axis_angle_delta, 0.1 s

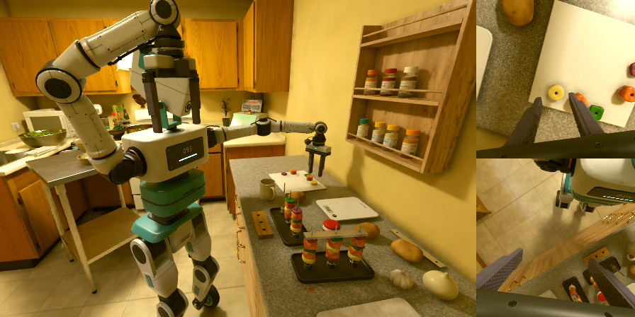R 323 -185 1384, 0 0 -100, 0 100 0, 128. L 533 585 993, -1 -1 -100, -93 36 0, 52. Base. Camera 779 -590 1487, -51 79 -33, 84 54 -2

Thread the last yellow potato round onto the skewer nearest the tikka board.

right position: 0.0 0.0 0.0
left position: 0.0 0.1 -1.0; rotation: 0.35 -0.75 0.57 0.4
base: 0.0 0.0 0.0
